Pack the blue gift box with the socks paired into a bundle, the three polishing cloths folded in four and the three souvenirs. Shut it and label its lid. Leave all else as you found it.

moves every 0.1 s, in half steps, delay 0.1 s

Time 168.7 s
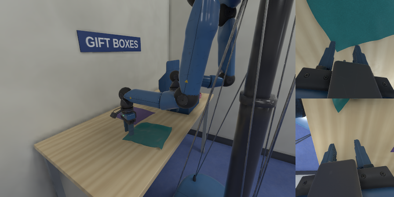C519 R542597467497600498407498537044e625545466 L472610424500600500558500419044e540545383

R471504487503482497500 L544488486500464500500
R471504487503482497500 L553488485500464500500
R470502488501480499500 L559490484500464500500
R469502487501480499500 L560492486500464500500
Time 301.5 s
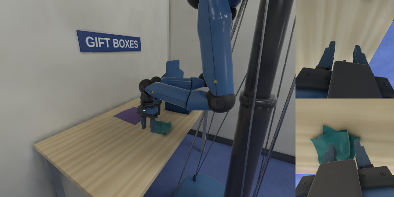C519 R514604462501600500536500593044e594544466 L499599411500600500584500445044e566543367

hold
hold
R501516501500502500500
R503532500
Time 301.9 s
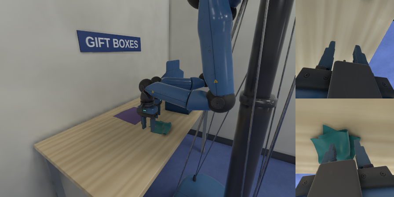C519 R514604462500600500536500593044e594544466 L499598411500600500584500445044e566543367

R506540500499504501500
R506540500
R504536501500504500500
R501528501
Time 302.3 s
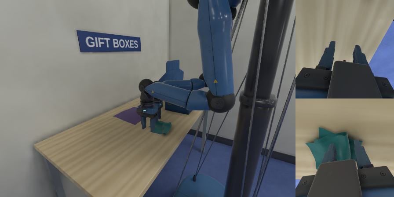C519 R515612462500600500538500593044e594544466 L499598411500600500584500445044e566543367

R500518500
R500510500
R500504500
hold
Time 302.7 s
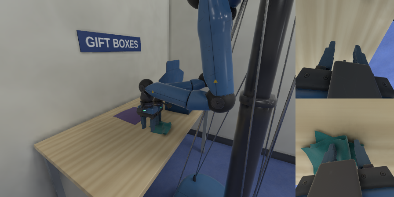C519 R515617463500600500539500592044e594544466 L499598411500600500584500445044e566543367

R500500500
R500500500500500500490
hold
hold
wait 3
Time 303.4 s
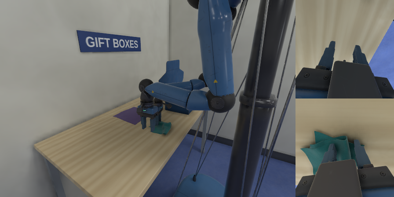C519 R515617463500600500539500592044e594544466 L499598411500600500584500445044e566543367

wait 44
R500500500500500500490
hold
hold
hold
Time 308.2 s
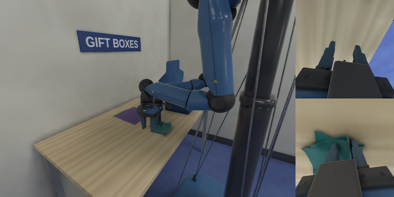C519 R515617463500600500539500592034e594544466 L499598411500600500584500445044e566543367

R500498500501500501497
hold
R501500499500500500500
hold
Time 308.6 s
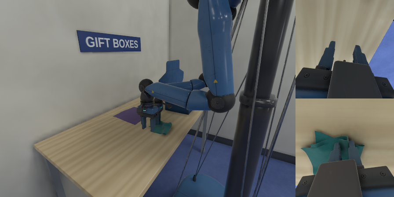C519 R515617463500600500539500592021e594544466 L499598411500600500584500445044e566543367

R500500500500500500490
hold
hold
hold
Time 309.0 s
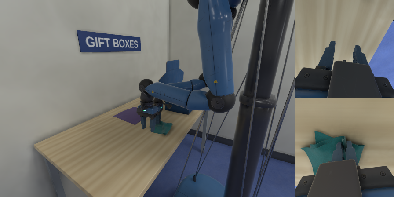C519 R515617463500600500539500592011e594544466 L499598411500600500584500445044e566543367

R500500500500500500495
R500500500500500500495
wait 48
R500498500
hold
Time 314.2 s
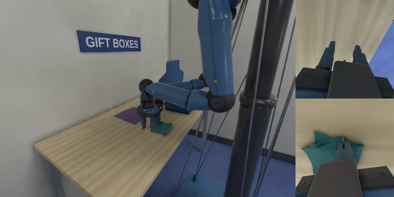C519 R515617463500600500539500592003e594544466 L499598411500600500584500445044e566543367

hold
hold
R504494501500506500500
R507490504500512500500
R510490507500514500500
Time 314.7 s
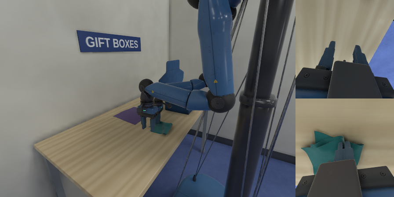C519 R516617463500600500541500591003e594544466 L499598411500600500584500445044e566543367

R511492505500514500500
R513498507500516500500
R513500510500520500500
R514502511500520500500
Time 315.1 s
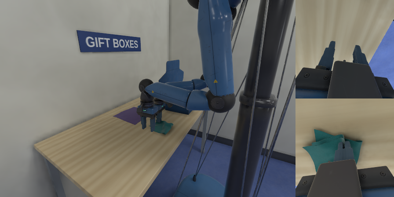C519 R518615464500600500551500586003e597545466 L499598411500600500584500445044e566543367

R516504510500520500500
R516504510500520500500
R514504508500520500500
R513504507500522500500
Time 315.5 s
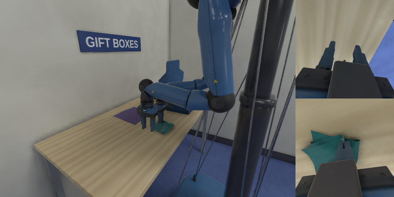C519 R521616466500600500563500577003e600545466 L499598411500600500584500445044e566543367

R511504505500520500500
R507502504500512500500
hold
hold
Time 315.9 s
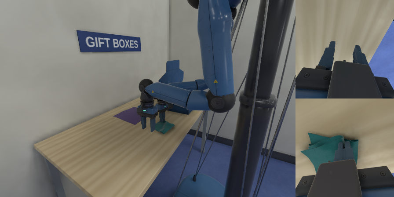C519 R524617467500600500573500568003e603545467 L499598411500600500584500445044e566543367

L499504521504502496493
L497508544507504493486
L496508554508506491500
L494508558510506490479
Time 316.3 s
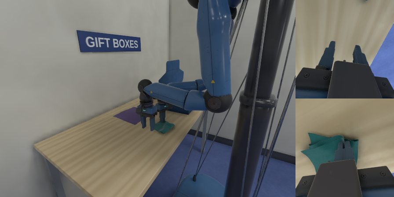C519 R524616467500600500573500568003e603545467 L499599416503600503583499444044e563544368

L494510561510506490500
L495510564510506490493
L496512562511504491500
L499512559511504491494
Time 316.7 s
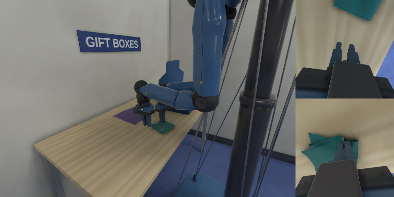C519 R524617468500600500573500568003e603545467 L498602429511599509580497440016e554546374

L503512558511506488500
L504512556511506488500
L510514554512506490500
L514518552514506491497
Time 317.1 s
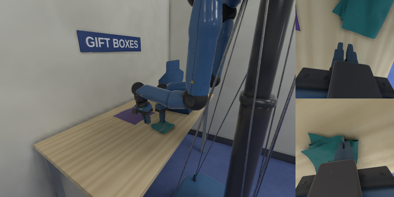C519 R524616467500600500573500568003e603545467 L498604441518597515578495437010e547546380

L517522552512506490500
L517524552514506488500
L517524549514506488500
L515524545515506490495
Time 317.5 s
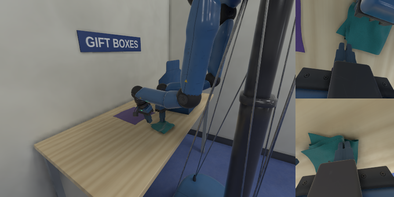C519 R524616467500600500573500568003e603545467 L502610454528593524574495433005e542545384

L514520538515506490500
L511514529512504490500
L506506517508502494500
hold
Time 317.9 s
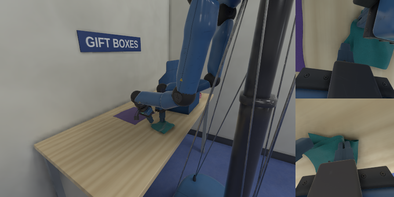C519 R524617468500600500573500568003e603545467 L505614463537587532570496429000e538545389

L501500499500500500500
hold
hold
L503506503
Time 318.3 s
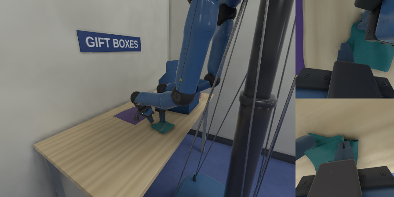C519 R524617467500600500573500568003e603545467 L505614463538587533570497429000e538545389

L506512506
L507512507
L506512506
L503510503
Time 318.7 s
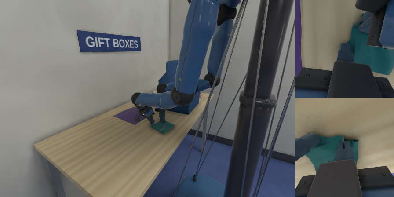C519 R524617468500600500573500568003e603545467 L507617464538587533570497429000e538544389

L501506501
L500502500
hold
R504498501500506500500
R510496504500512500500
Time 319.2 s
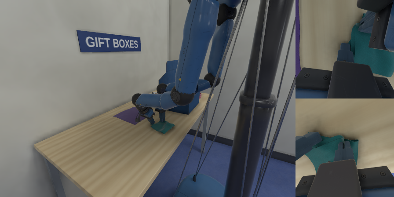C519 R524617467500600500573500568003e603545467 L507618465538587533570497429000e538544390

R514494505500514500500
R514496505500514500500
R514498505500516500500
R514498502500516500500
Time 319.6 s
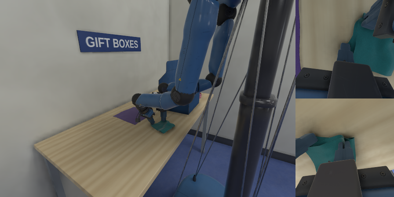C519 R526616468500600500580500560003e605546467 L507618465538587533570497429000e538544390

R514500502500516500500
R511502503500514500500
R510504501500512500500
R509504503500508500500
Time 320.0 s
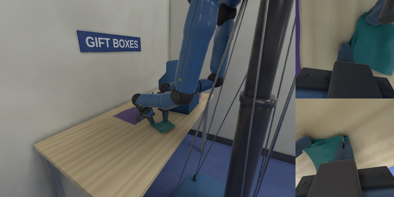C519 R529616469500600500586500551003e608546467 L507618465538587533570497429000e538544390

R504502501500504500500
hold
hold
hold
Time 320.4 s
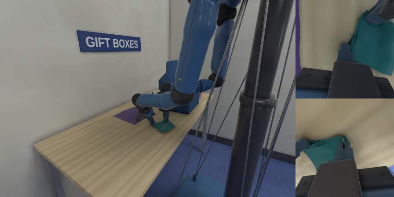C519 R530616469500600500588500547003e609546466 L507618465538587533570497429000e538544390

hold
R503500500500500500508
R504500501500500500519
R504498501
R503496503500500500523
R507482504
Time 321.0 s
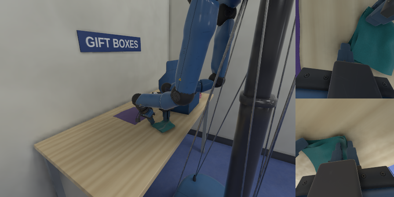C519 R531616469500600500588500547021e610546466 L507618465538587533570497429000e538544390

R509468505500500500504 L499500499500500500510
R510460504 L496490496500500500507
R510462501501498499500 L490476493500500500510
R508476497500486497500 L486466489
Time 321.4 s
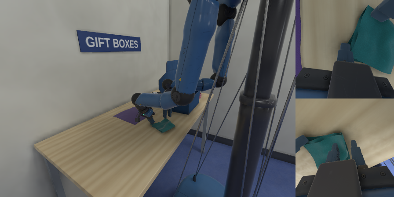C519 R533609470499600500588501547030e613546466 L506616464538587533570497429000e538544389

R506488494499472499503 L481464485499500501517
R504494493500464500500 L474472481494500506500
R504494490500464500500 L468480478489500512516
R502494486500464500500 L465484473486500514500
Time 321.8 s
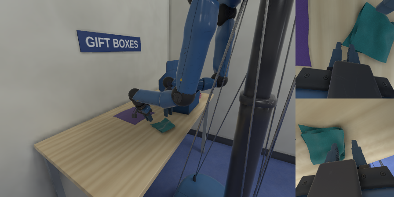C519 R534606469500600500576500565033e614546466 L501610460535589531570497429023e538545388

R501496484500464500503 L461486468486498514507
R502496483500464500500 L458486466486498514500
R501496482500464500500 L454486464486500514507
R500496480500464500500 L452488463486500514500
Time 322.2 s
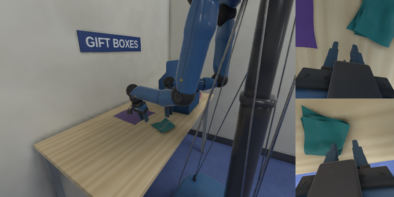C519 R535605466500600500555500583036e614546466 L492606453524595522571498430037e538545388

R501496479500464500503 L454490462486498514508
R501496479500466500500 L454490462486498514500
R499496477500466500500 L455490463486498514507
R498496476500464500500 L458492466486498514500
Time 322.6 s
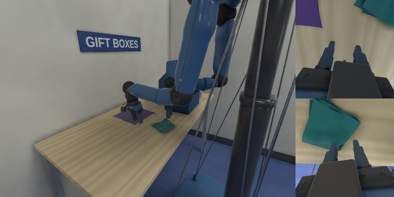C519 R535605461500600500534500594039e614546467 L483604446515598513572498431046e536544388

R498498476500464500503 L462494470486500514507
R499498477500464500500 L467494474486500514500
R499498477499464499500 L475494479488498513500
R498498476499464499500 L486494489492500509500
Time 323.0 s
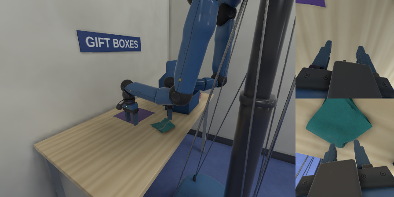C519 R534604456500600501503499600042e613546467 L474603439503600502573499432060e535544388

R498498476499464501503
R498498479499464501500
R500498480500466500500
R498498482500466500500
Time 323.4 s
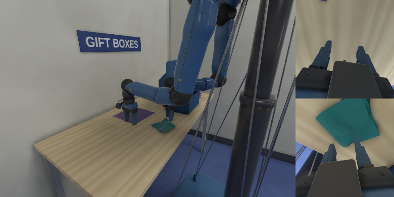C519 R534604451500600500476500597045e612546467 L473602438500600500573500431060e535544389

R498498482500464500504
R498498484500464500500
R498498484500464500500
R498498487500464500500
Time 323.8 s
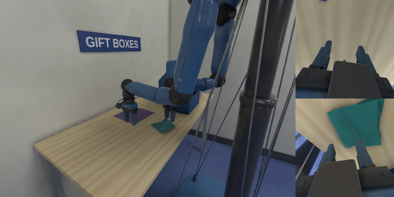C519 R533603447500600500450500587049e611546467 L473602438500600500573500431060e535544389

R500500492500468500500
R500500494500480500500
hold
hold
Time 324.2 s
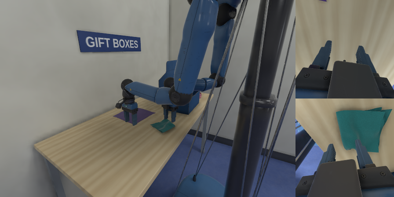C519 R533603445500600500434500575049e610546466 L473602438500600500573500431060e535544389

hold
R497516500501500501497
R493532499503500503494
R491540497504500504500
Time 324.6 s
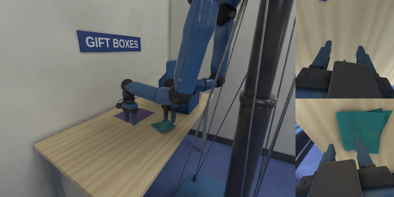C519 R533605445499600501434499575049e610546466 L473602438500600500573500431060e535544389

R490542499504500504491
R491538497504498504500
R493532499504498504500
R497526500503500503500
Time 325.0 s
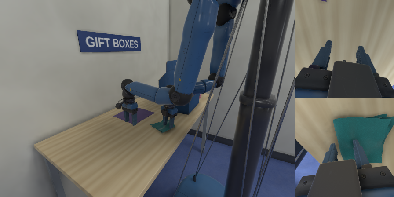C519 R531615445496600504434494575040e608546466 L473602438500600500573500431060e535544389

R500518500
R500512500
R500510500
hold
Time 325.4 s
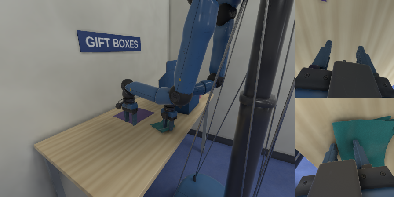C519 R530619445496600505434493575040e608546466 L473602438500600500573500431060e535544389

hold
R500500500500500500494
hold
hold
hold
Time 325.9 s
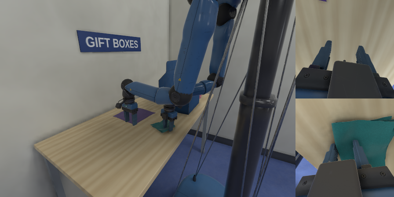C519 R530619445496600505434493575034e608546466 L473602438500600500573500431060e535544389

R500498500500500500497
hold
R500500500500500500495
hold
